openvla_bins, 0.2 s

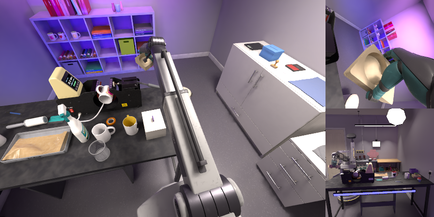R -99 -332 898, 12 25 96, -73 -64 25, 93, tips 15 -14 119, 22 109 117, 4 107 121, -12 105 119, -28 100 100. Base. Camera 757, 0 -67 -75

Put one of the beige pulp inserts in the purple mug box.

119 120 86 142 128 154 253 128 128 128 128 128 128 128 128 128 128 128 128 128 128 128 128 128 128
